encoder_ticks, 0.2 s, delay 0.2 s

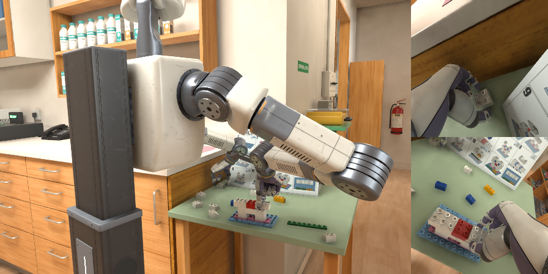R joints 36 54 -71 131 21 -65 68, 405 -124 73, -4 14 -99, 97 24 0, 14, tips 15 26 124, 16 66 125, 7 45 63, -10 43 56, -22 42 51. L joints 70 15 -96 50 58 -98 158, 631 242 23, 16 7 -99, 40 -92 0, 29, tips 15 -17 124, 15 -77 125, 6 -43 74, -10 -40 66, -22 -39 60. Torso joints 688. Base. Camera -473 -663 447, 74 66 -14, 67 -74 -3
2462,2668,1236,3543,2285,1314,2823,14,15,26,124,16,66,125,7,45,63,-10,43,56,-22,42,51,2842,2219,950,2620,2704,928,3844,29,15,-17,124,15,-77,125,6,-43,74,-10,-40,66,-22,-39,60,688,0,0,2048

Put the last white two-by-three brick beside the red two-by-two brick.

2449,2662,1231,3524,2268,1330,2823,0,21,68,104,23,24,103,7,44,63,-10,43,56,-22,42,51,2838,2214,950,2610,2703,933,3841,28,15,-16,124,15,-77,125,6,-43,74,-10,-40,66,-21,-39,60,688,0,0,2048
